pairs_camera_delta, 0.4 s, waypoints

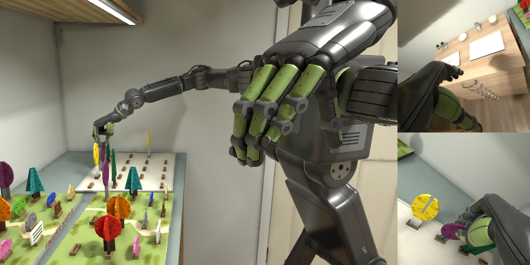R -385 44 1146, -16 96 22, -99 -14 -9, 0, tips 15 37 125, 24 53 126, 6 53 126, -10 40 66, -21 39 60. L 95 10 295, -2 97 24, 93 -7 36, 96, tips 15 12 123, 21 -106 124, 4 -106 125, -13 -107 122, -28 -104 102. Base. Camera 1282, 2 -97 -24

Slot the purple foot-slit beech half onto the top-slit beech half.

R: position x=+0 y=-19 z=-5 grip=-1 thumb thumb_x=+6 thumb_y=+40 thumb_z=-24 index index_x=-6 index_y=-21 index_z=-11 middle middle_x=-2 middle_y=-18 middle_z=-12 ring ring_x=+0 ring_y=+0 ring_z=-5 little little_x=+2 little_y=+0 little_z=-5 | L: position x=+0 y=+0 z=+0 | base forward=+0 left=+0 turn_left=+0.0
